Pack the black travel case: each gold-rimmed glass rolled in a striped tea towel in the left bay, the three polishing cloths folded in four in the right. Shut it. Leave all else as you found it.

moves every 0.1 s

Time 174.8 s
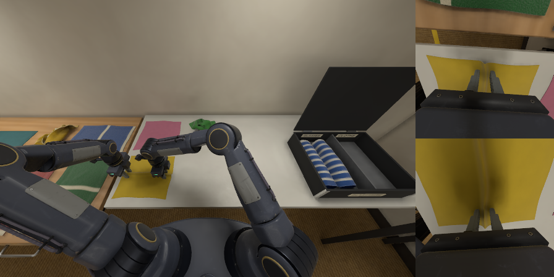C549 R443673337500600500503500600023e513582321 L394674338500600500503500600023e395559282 E500549

R501500499 L501501499500500500500
hold
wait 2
R501500499500500500496 L501501499500500500496
hold
hold
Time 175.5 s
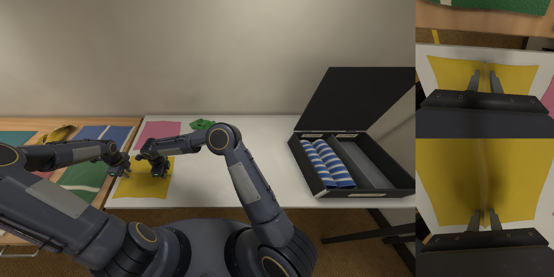C549 R443673337500600500503500600019e513582321 L394674338500600500503500600023e395559282 E500549

hold
hold
hold
R501500499500500501495 L501501499500500500494
hold
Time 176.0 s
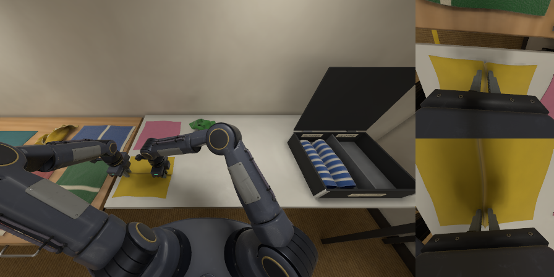C549 R443673337500600500503500600014e513582321 L394674338500600500503500600014e395559282 E500549

hold
hold
R501500500500500500496 L501501498500500500496
hold
hold
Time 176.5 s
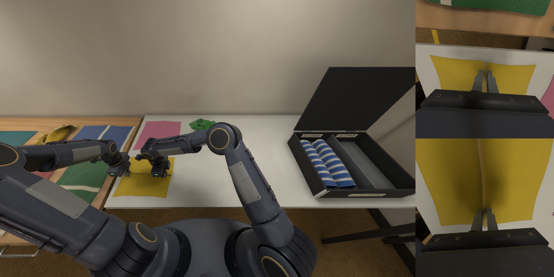C549 R443673337500600500503500600010e513582321 L394674338500600500503500600009e395559282 E500549

R501500499
R501500499500500500497 L501501499500500500497
hold
R501500499500500500504 L501501499500500500505
hold
R501500500500500500495 L501501499500500500495
hold
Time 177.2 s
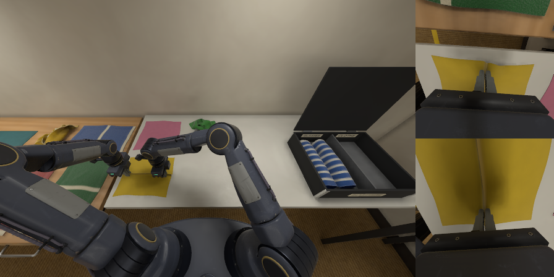C549 R443673337500600500503500600003e513582321 L394674338500600500503500600003e395559282 E500549

hold
R501500499
hold
hold
hold
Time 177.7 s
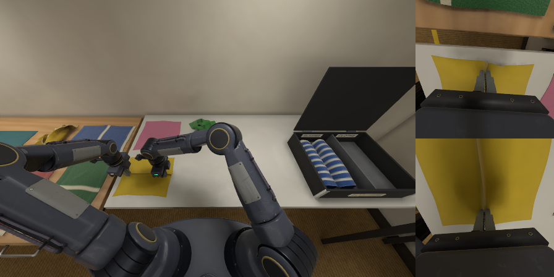C549 R443673337500600500503500600002e513582321 L394674338500600500503500600002e395559282 E500549

hold
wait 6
R501496499 L501497498
R501491500501499500500 L501492498
R501483500 L501484498500499500500
R501477500500498500500 L501476498
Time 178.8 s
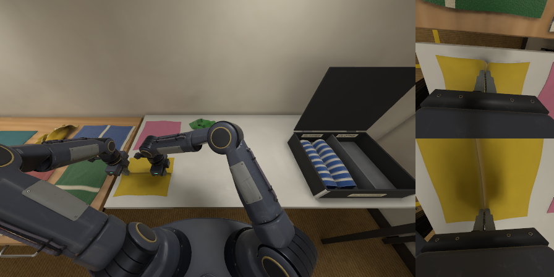C549 R443670337500600500502500600002e514580320 L395670337500600500502500600002e396557280 E500549

R502472500 L502472498500499500500
R502469500500499500500 L502469498500499500500
R504466500 L504467499500499500500
R506464499 L505464499
R508463500e511487497 L508463500
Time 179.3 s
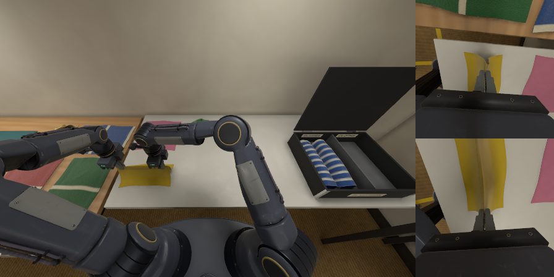C549 R445651337500600500500500600002e518572318 L396652337500600500500500600002e403549273 E500549

R511466501 L511465501
R520473505 L519472505e507495494
R529481508 L528480508
R538490512 L538490512
R545495515 L545496515
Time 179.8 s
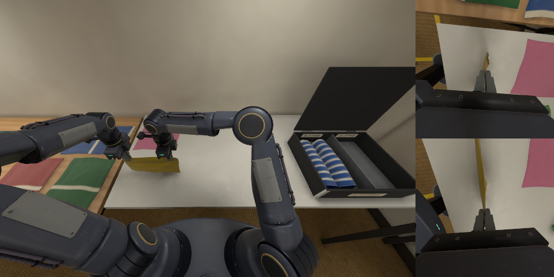C549 R459641342500600500501500600002e530565317 L410641342500600500500500600002e407546271 E500549

R549499517 L548499516
R548499516 L548499516
R548499516 L548499516
R548499516500499499500 L548499516
R547499516e535497498 L547499516e504510529
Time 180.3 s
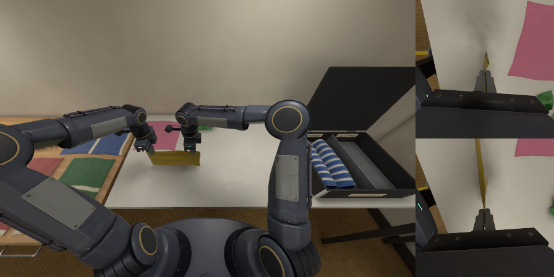C549 R484641351500600500500500600002e549561316 L435641351499600500500500600002e409549283 E500549

R547498516 L547498516
R547499516 L547498517
R548499516 L547499516
R548499516 L547499516
R548498516 L548499516e519513532
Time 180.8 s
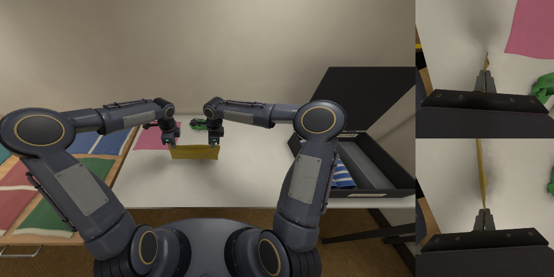C549 R509640360500600500500500600002e566559313 L460641360500600500500500600002e415554299 E500549

R548499516 L548499517
R548499516 L547499516
R547499516 L546498516
R548499517e523505495 L548498516
R548499517e522507496 L548499517
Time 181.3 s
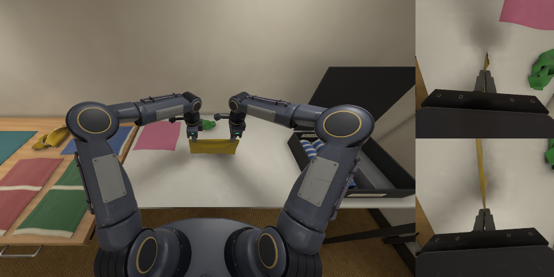C549 R532640368500600500500500600002e578560309 L483640368500600500500500600002e430560314 E500549

R547499516 L547500516
R545498515 L545499515
R540498513 L539498513e532518517
R530499510 L530499510
R520500507 L520500507
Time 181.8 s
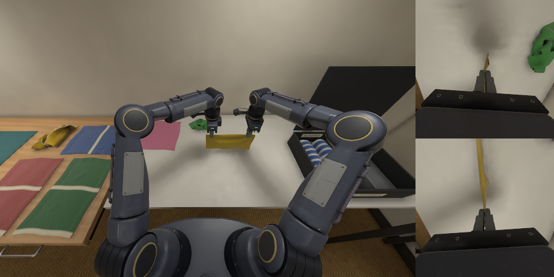C549 R554640375500600500500500600002e586563306 L505640375499600500500500600002e447569323 E500549

R508499502 L508499503
R502498500
hold
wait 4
L498499499
hold
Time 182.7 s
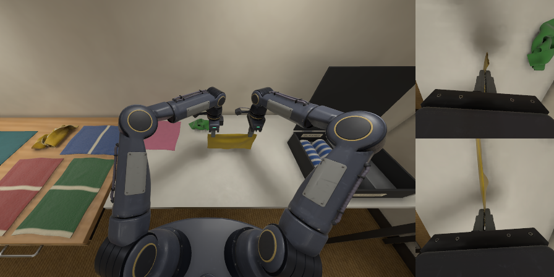C549 R556640376500600500500500600002e587563306 L507640376500600500500500600002e449570324 E500549

hold
hold
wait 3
Le505496498
Le511490493
Le516486489
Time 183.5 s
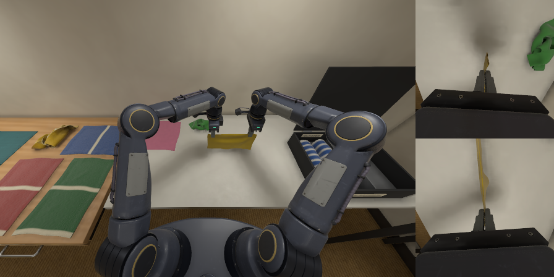C549 R556640376500600500500500600002e587563306 L507640376500600500500500600002e451568322 E500549

Le518486488
Le519488488
Le519490489
Le520491489
Le520493489
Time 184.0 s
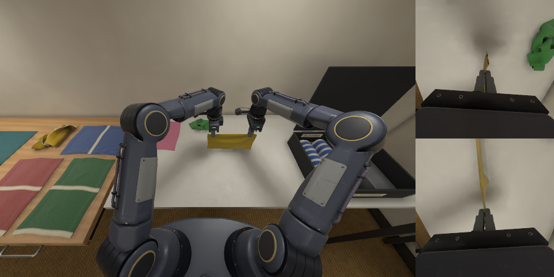C549 R556640376500600500500500600002e587563306 L507640376500600500500500600002e461561316 E500549

Le521494489
Le521496490
Le522497490
Le523499490
Le523500491
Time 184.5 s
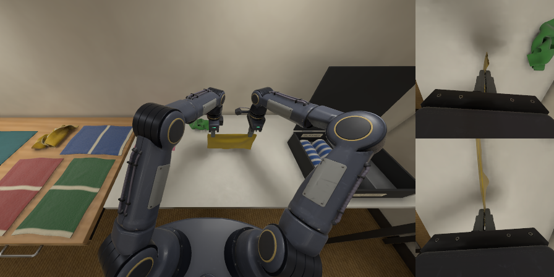C549 R556640376500600500500500600002e587563306 L507640376500600500500500600002e472558310 E500549

Le523501491
Le523503491
Le524505491
R500501497501500500500 L499501497501500500500e520503491
R499503494503500500500 L499503494502500500500e511497490
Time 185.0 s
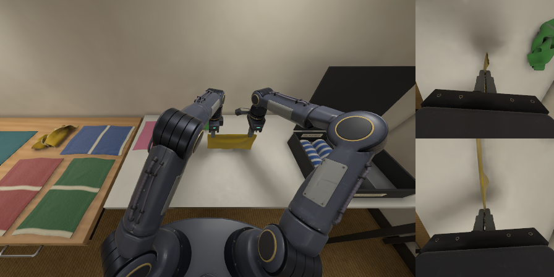C549 R556640376500600501500499600002e587563306 L507641376500600501500499600002e483559304 E500549

R499506489505500500500 L499507489504500500500
R499509484507500500500 L498509484507499500500
R500511481508500500500 L499512481509500500500
R500513480509500500500 L499512480509500500500
R499514481510500500500 L499514480509500500500
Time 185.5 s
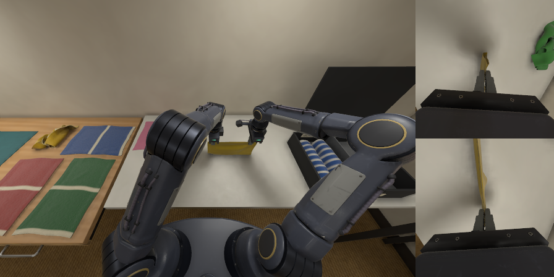C549 R556646368500599513500487599002e590557297 L507646369500599513500487599002e485552294 E500549

R499514481510500500500 L499514480510500500500
R500514479510500500500 L499515479511500500500
R500515479510500500500 L499515480511500500500
R500515480510500500500 L499515480510500500500
R499515480511500500500 L499515480510500501500
